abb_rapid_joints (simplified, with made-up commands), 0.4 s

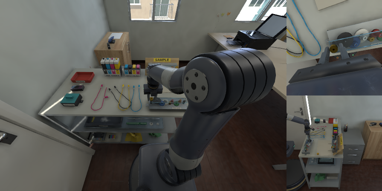R joints -15 18 98 0 63 -169, 422 95 80, 0 0 -100, 6 -100 0, 33. Torso joints 422. Base. Head 0 50. Camera 18 154 594, 64 0 -77, 0 -100 0
MoveAbsJ [-14.8,18.4,98.5,-0.2,63.0,-168.7], v10, fine, tool0;
g_MoveTo 33.4;
Set_torso [422.4];
Set_base [0.0,0.0,0.0];
Set_head [0.0,49.9];

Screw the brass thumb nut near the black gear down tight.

MoveAbsJ [-14.7,18.4,98.5,-0.1,63.0,-139.3], v10, fine, tool0;
g_MoveTo 20.1;
Set_base [-0.1,0.0,0.0];
